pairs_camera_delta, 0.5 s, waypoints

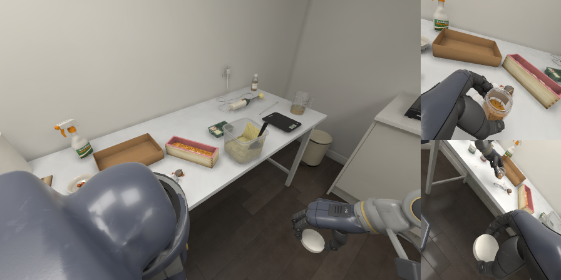R 254 246 448, 0 79 61, -85 -32 42, 47, tips 15 12 124, 24 74 125, 7 74 126, -10 42 56, -22 42 51. L -171 192 686, 55 9 83, 74 42 -53, 44, tips 15 -14 124, 23 -73 126, 5 -73 125, -9 -40 58, -21 -40 52. Camera 677, 0 -79 -61

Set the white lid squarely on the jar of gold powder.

R: position x=-19 y=-6 z=+6 rotation rx=-0.1 ry=-17.6 rz=-13.4 grip=-15 thumb thumb_x=+1 thumb_y=+19 thumb_z=-2 index index_x=-1 index_y=-9 index_z=-2 middle middle_x=-1 middle_y=-10 middle_z=-3 ring ring_x=+0 ring_y=+0 ring_z=+0 little little_x=+1 little_y=-1 little_z=+0 | L: position x=+107 y=+23 z=-29 rotation rx=+0.0 ry=+23.5 rz=+18.6 grip=-15 thumb thumb_x=+5 thumb_y=-50 thumb_z=-18 index index_x=-3 index_y=+27 index_z=-8 middle middle_x=+0 middle_y=+25 middle_z=-10 ring ring_x=-1 ring_y=-1 ring_z=-1 little little_x=+0 little_y=-1 little_z=-1
